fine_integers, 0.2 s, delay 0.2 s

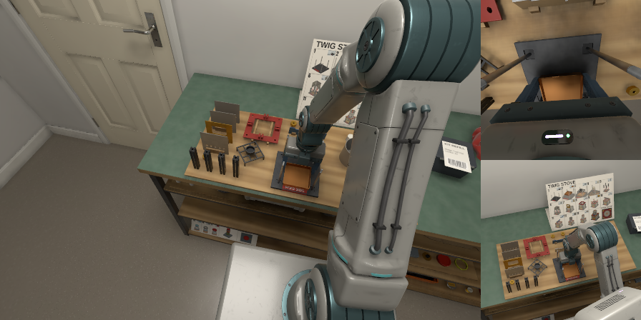R 466 58 48, 0 0 -100, -5 -100 0, 85. Camera -5 164 709, 57 11 -81, 19 -98 0
46585,5787,4817,-31402,795,57,8531

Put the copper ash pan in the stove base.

46643,5808,3779,-31403,781,55,9831
